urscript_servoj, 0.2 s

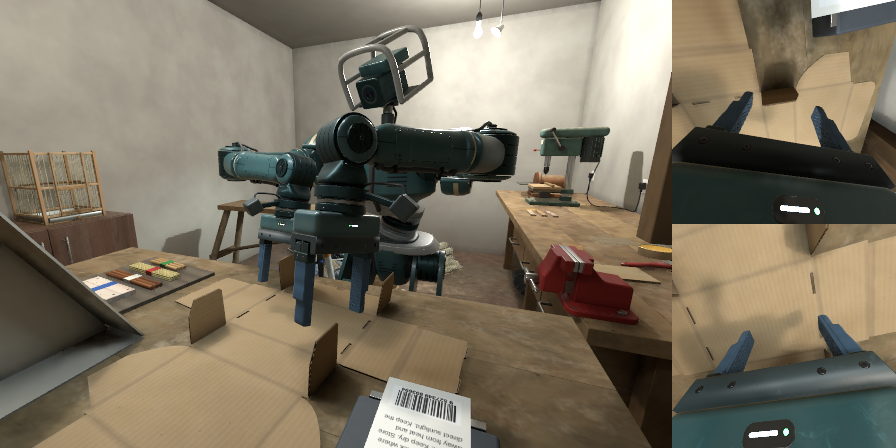R joints 91 18 -92 87 -103 85 -107, 527 -37 62, 24 -2 -97, -6 -100 1, 90. L joints 94 15 -89 50 -95 84 -75, 653 134 107, 21 0 -98, 92 -34 19, 82. Torso joints 323. Base. Camera 971 302 298, -87 -44 -23, -45 89 -1
servoj([1.5856, 0.3106, -1.6041, 1.5153, -1.7905, 1.4797, -1.8636]) # right
rq_move(46) # right
servoj([1.6394, 0.2595, -1.5570, 0.8698, -1.6603, 1.4676, -1.3020]) # left
rq_move(64) # left
set_torso([0.323])
set_base([0.000, 0.000, 0.0000])

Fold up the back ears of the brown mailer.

servoj([1.5722, 0.2863, -1.6144, 1.5135, -1.8046, 1.4706, -1.8377]) # right
rq_move(22) # right
servoj([1.6279, 0.2292, -1.5560, 0.8278, -1.6575, 1.4743, -1.1543]) # left
rq_move(44) # left
set_base([0.000, 0.000, 0.0001])
